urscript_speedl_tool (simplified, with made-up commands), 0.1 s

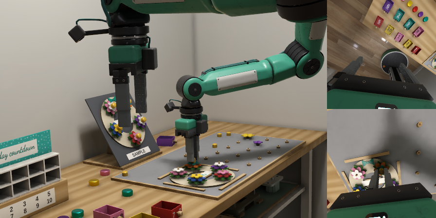R 71 430 1519, 0 100 0, 58 0 81, 16. L -60 173 911, 0 100 0, 19 0 98, 110. Base. Camera 483, -1 18 98, 100 4 0

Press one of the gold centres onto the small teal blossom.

right: speedl(in_tool([-0.008, 0.005, 0.024, 0.00, 0.00, 0.00]), a=5)
right: rq_move(255)
left: speedl(in_tool([0.000, 0.000, 0.000, 0.00, 0.00, 0.00]), a=5)
left: rq_move(0)
set_base([0.000, 0.000, 0.00])
